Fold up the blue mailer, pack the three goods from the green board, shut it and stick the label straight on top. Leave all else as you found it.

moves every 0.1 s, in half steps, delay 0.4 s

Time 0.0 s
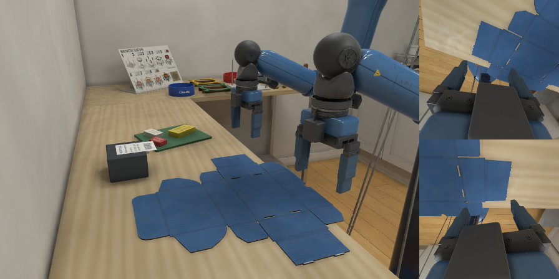C521 R527582483500600500451500587094e602548496 L554574390500600500451500587094e629540400

hold
B497498494
B489492479
B478486461
B471482449
B468480445
B471481449
R503498500 L503498500 B479486462
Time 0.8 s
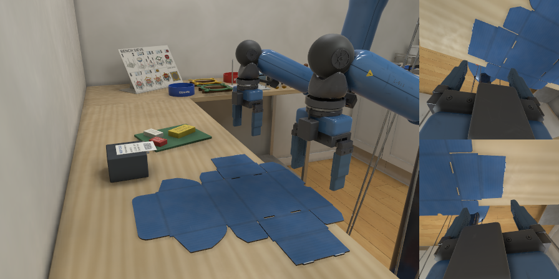C521 R531582494500600501456499590094e607548505 L552575399500600501456499590094e628540407

B490494481
hold
hold
hold
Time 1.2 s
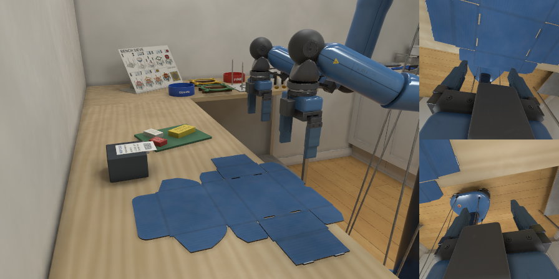C521 R546582530500600499470501596094e621548525 L553573433500600499470501595094e628540425

hold
hold
hold
hold
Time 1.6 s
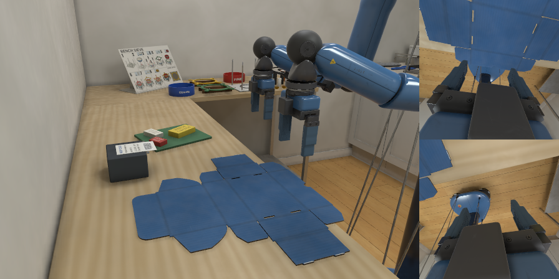C521 R545582527500600501471499596094e622548525 L551574430500600501471500596094e627540425

hold
hold
R498510476500500503460 L508514480500500503460
R495520458499500504460 L522528464499500504460
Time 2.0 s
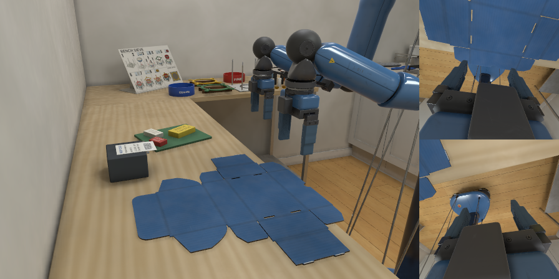C521 R546582530500600500471500596094e622548526 L552573433500600500471500596094e627540425

R496530436496498507460 L537542445496498507460
R495536417496498510500 L544554429496498510500
R494540405498498511460 L547560419496498510460
R491542403496498513460 L546562414496498510460
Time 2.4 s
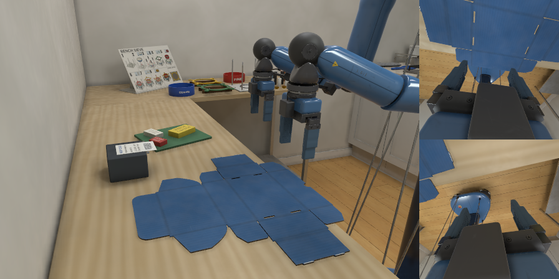C521 R545583525499600500471500596094e623548525 L553576429499600500471500596094e629541425

R490544404495498512460 L544562416498500511460
R490542410493500510463 L543558423496500510460
R492532425495500509500 L535548438495498509470
R496522448497498506500 L525534458496498507500
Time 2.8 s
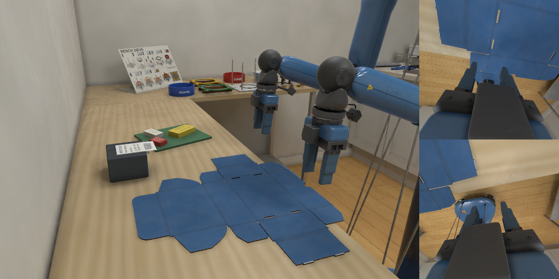C521 R544592507492600498470499595044e625548524 L563588413492600497470500595052e643546421

R497512473499498504500 L513516477
hold
hold
hold
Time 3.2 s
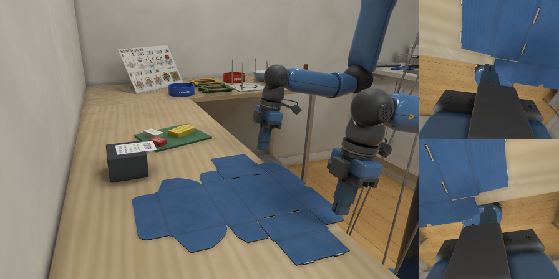C521 R542600489485599496469500595000e625548521 L571600397485599495469500595000e656548420

hold
R500498500
R500498503 L500498503
hold
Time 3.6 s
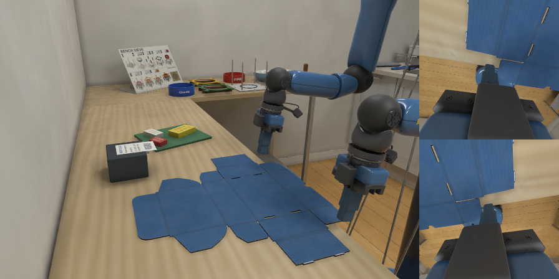C521 R542601487484599495468499595000e625548521 L572601396484599495469500595000e658548420

hold
hold
R503514497 L500516506
R505530494 L501530511
R507532493 L499532513
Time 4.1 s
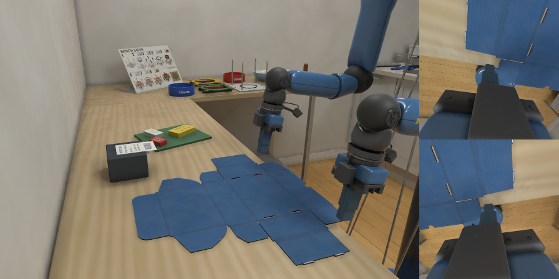C521 R542601488484599495468500595000e625548521 L572601396484599495469500595000e658548420

R505526491 L499526510
R504518490 L499516510
R502508489 L496508510
R504502490 L496504510
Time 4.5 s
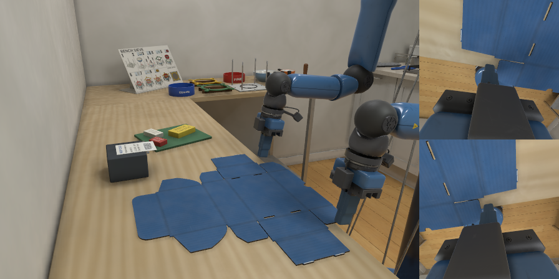C521 R542605487484599495468499595000e625548521 L572605398484599495469500595000e659548420

R504500490 L496500510
R502496491 L498496509
R501490496 L497490506
R503482494 L497482506
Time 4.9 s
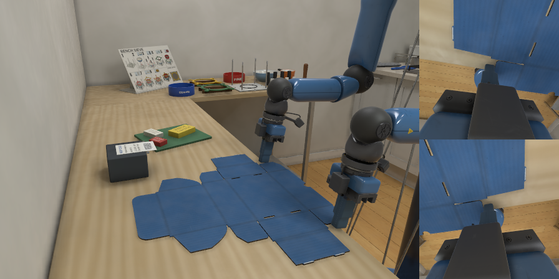C521 R543608485483599495468499595000e625548521 L571608400484599495469500595000e659548420

R504476493 L498476509
R504472490 L496472510
R504472490 L496472510
R504474487 L495472512
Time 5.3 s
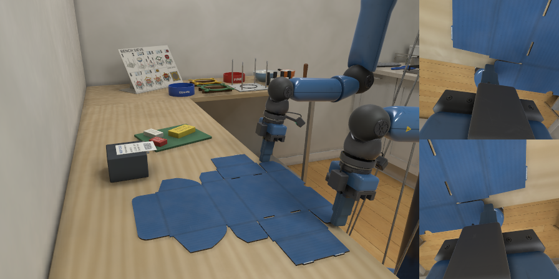C521 R543607484483599496469499595000e625548521 L571607400484599494469501595000e659549420

R505478486 L495476514
R502486489 L496486510
R500496497 L499498501
R494508516494500497500 L504508484506500503500
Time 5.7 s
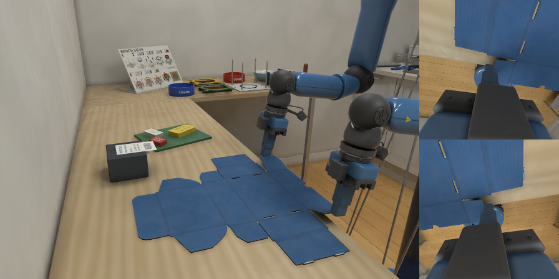C521 R544601483483598496469499595000e625548521 L570601402484599494469501595000e658548420

R489518530491500498500 L510518468509502502500
R490530529487498496500 L510530471513502504500
R495536517486496495500 L506536484514502505500
R501528501487498496500 L500528500512502505500
